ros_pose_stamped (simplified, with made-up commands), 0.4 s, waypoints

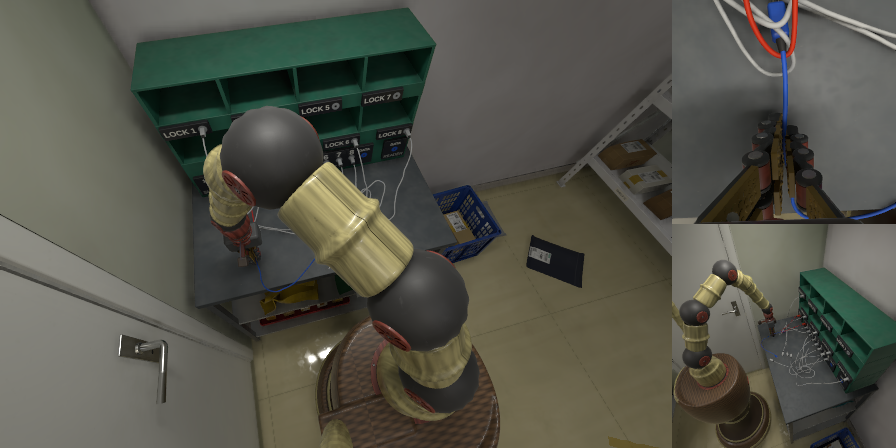R 475 326 830, 5 0 -100, -1 -100 0, 0. Base. Camera 43 178 1697, 48 -13 -87, -26 -97 0
pose: {position: {x: 0.4748, y: 0.3260, z: 0.8296}, orientation: {x: 1.000, y: -0.006, z: 0.025, w: 0.001}}
gripper: {position: 0.0005}
base: {forward: 0.0000, left: 0.0000, turn_left: 0.000}

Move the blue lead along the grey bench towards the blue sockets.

pose: {position: {x: 0.4917, y: 0.3653, z: 0.8299}, orientation: {x: 0.994, y: -0.106, z: 0.023, w: 0.005}}
gripper: {position: 0.0000}
base: {forward: -0.0003, left: -0.0002, turn_left: 0.000}
